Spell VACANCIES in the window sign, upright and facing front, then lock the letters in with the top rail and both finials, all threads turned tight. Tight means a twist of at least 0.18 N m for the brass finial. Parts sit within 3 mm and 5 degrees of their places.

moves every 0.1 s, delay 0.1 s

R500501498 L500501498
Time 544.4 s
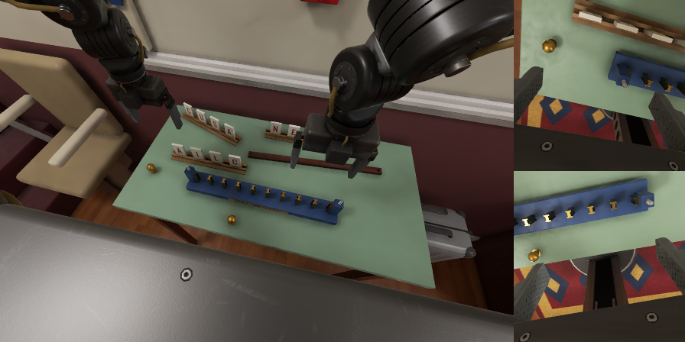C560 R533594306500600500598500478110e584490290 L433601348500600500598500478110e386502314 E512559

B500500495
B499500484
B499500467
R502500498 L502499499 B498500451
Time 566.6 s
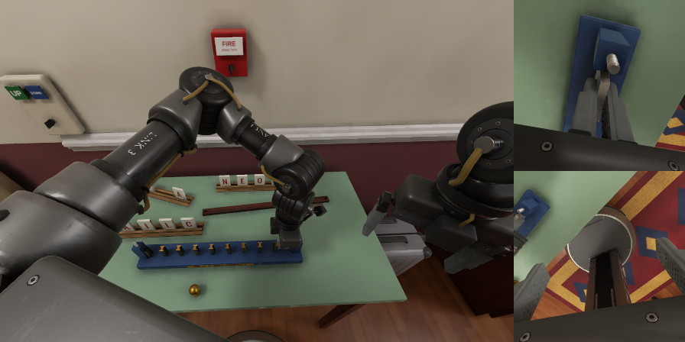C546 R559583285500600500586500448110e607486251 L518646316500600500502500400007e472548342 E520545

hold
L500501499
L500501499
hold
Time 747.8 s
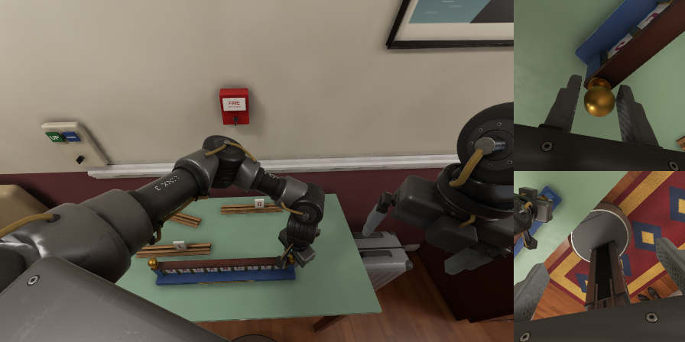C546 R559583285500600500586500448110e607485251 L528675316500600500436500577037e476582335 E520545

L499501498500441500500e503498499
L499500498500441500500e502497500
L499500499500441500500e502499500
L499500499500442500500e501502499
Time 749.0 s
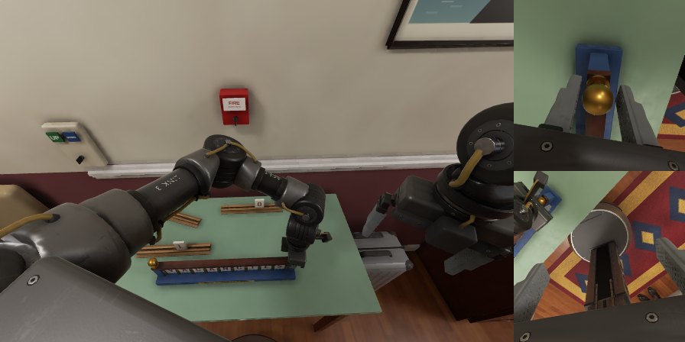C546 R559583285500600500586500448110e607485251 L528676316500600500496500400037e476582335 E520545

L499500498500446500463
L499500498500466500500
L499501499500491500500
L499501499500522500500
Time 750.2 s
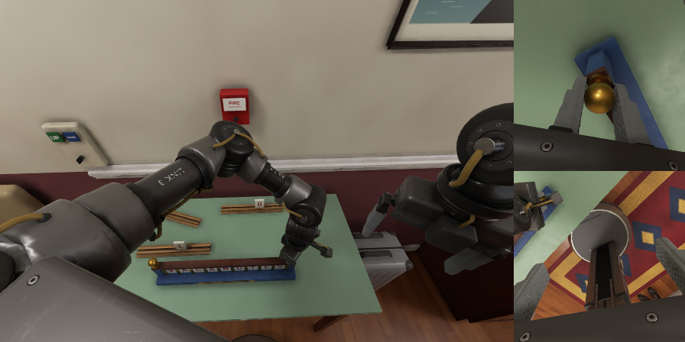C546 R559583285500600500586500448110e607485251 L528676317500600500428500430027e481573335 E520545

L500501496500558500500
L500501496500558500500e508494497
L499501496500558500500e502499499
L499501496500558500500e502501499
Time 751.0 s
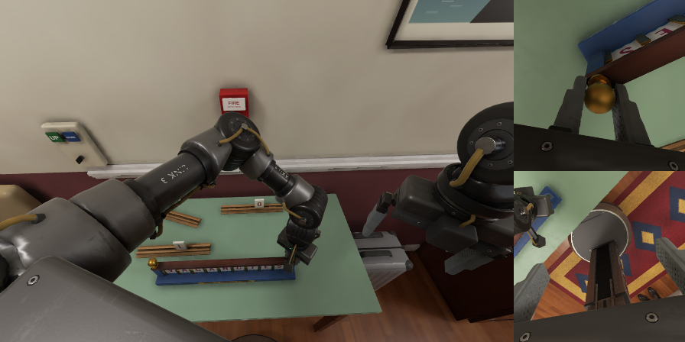C546 R559583285500600500586500448110e607485250 L528676316500600500430500572027e484567334 E520545

L498501496500559500500e499503500
L498501496500559500500e499504500
L498501497500558500500e499503500
L498501497500558500500e498505500
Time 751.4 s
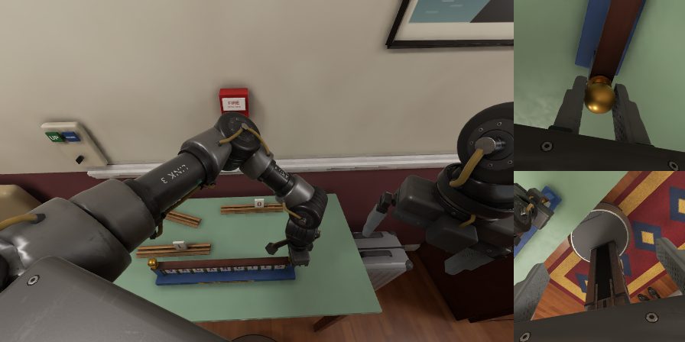C546 R559583285500600500586500448110e607485250 L528675316500600500502500600027e484567334 E520545

L498501497500558500500e501502499
L498501497500557500500e499502500
L498501498500559500500e499504500
L499501497500560500500
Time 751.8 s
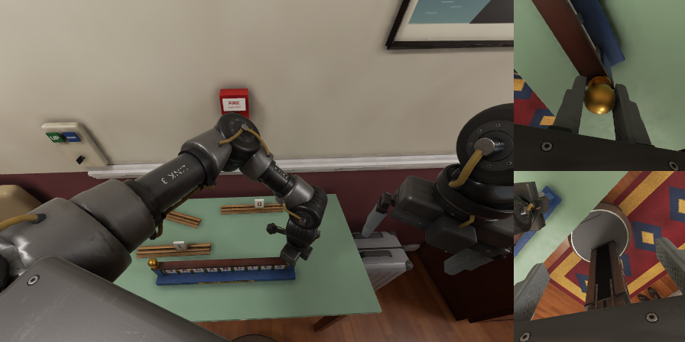C546 R559583285500600500586500448110e607485251 L528676316500600500571500570028e484568335 E520545

L499501498501560500500e505494498
L499501498501559500500
L499500498500555500500
L499500499500536501500
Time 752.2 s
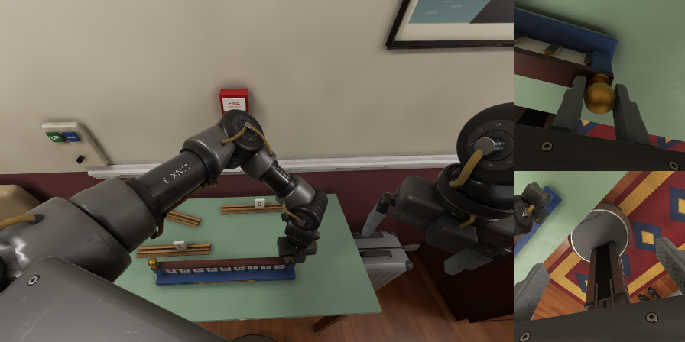C546 R559583285500600500586500448110e607485251 L528676316500600500600500498028e485566334 E520545

L499500500500516500500
hold
hold
hold
L500500499500501500529
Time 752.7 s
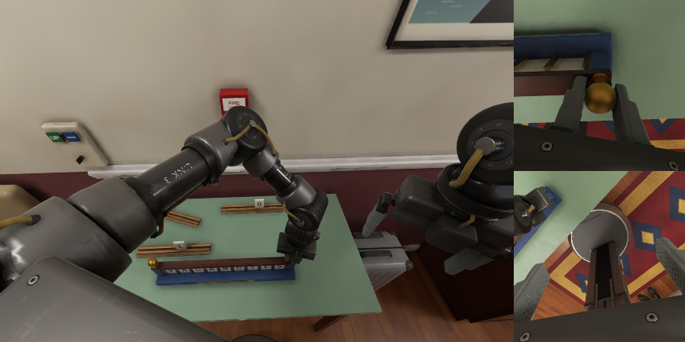C546 R559583285500600500586500448110e607485251 L528676316500600500597500476027e487563333 E520545

hold
hold
hold
hold
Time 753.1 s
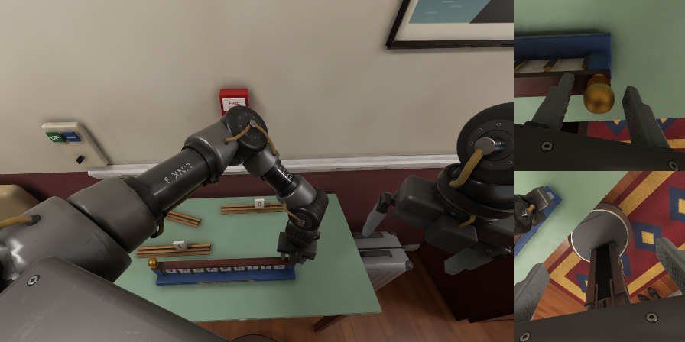C546 R559583285500600500586500448110e607485251 L528676316500600500597500475056e487563333 E520545

hold
L499494498500498500500
L499484499500494500500
L499471498501490500500
L498461495500486500500
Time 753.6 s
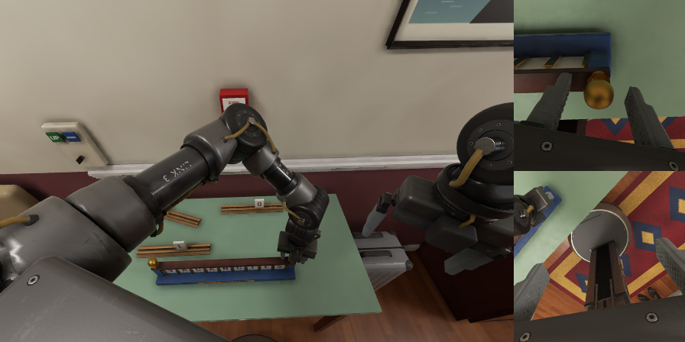C546 R559583285500600500586500448110e607485251 L528673316500600500598500478056e487561334 E520545

L499460488500483500500
L500467480500482500500
L500476472500482501500
L501481469500482501500
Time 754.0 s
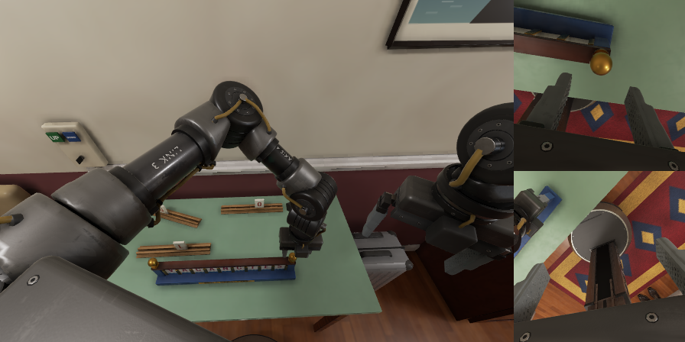C546 R559583285500600500586500448110e607485251 L528659313501600500600499499056e485551335 E520545

L501485473500484500500
L501488478500488500500
L499493486500493500500
hold
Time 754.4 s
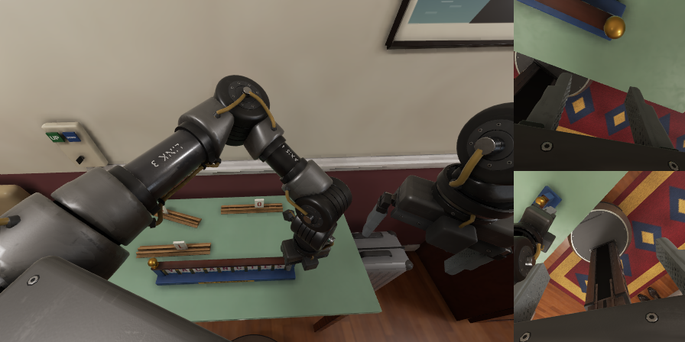C546 R559583285500600500586500448110e607485251 L528652303500600500598500521056e488548333 E520545

L498500497500499500500
L499501499
hold
hold
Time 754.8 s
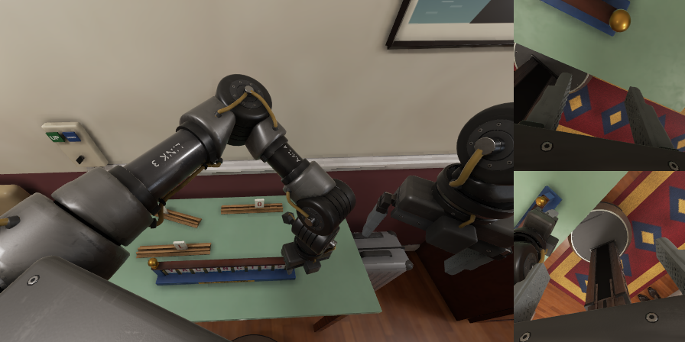C546 R559583285500600500586500448110e607485251 L528651301501600500597499524056e489548332 E520545

hold
hold
hold
hold
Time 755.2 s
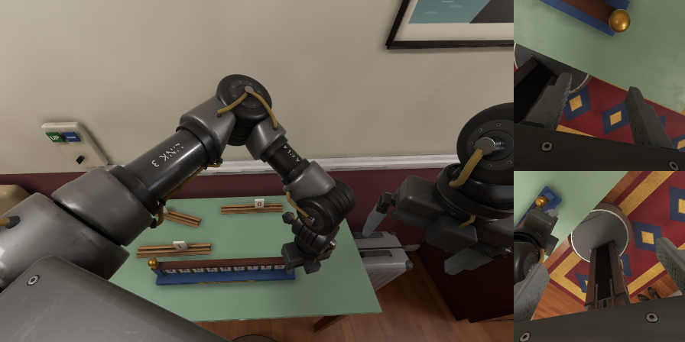C546 R559583285500600500586500448110e607485251 L528651301500600500597500524056e489548332 E520545

hold
hold
hold
hold
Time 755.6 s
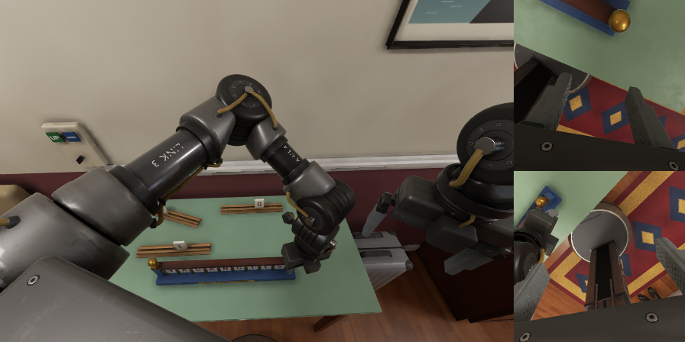C546 R559583285500600500586500448110e607485251 L528651301500600500597500524056e489548332 E520545

done
